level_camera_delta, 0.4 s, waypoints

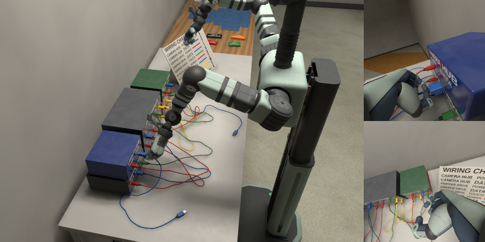R 30 711 1437, -9 53 -84, -56 68 48, 14, tips 14 20 91, 14 58 91, 6 36 62, -8 34 55. L -156 957 894, -55 84 2, 4 0 100, 0, tips 13 -30 90, 16 -43 92, 5 -38 53, -8 -36 47. Base. Camera 1867, -1 65 76, 100 1 0

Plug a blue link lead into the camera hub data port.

R500500500500500500501t500500500i500501500m500500500r500500500 L497497502500500505500t503490495i502510494m500500500r500501501 B500500500
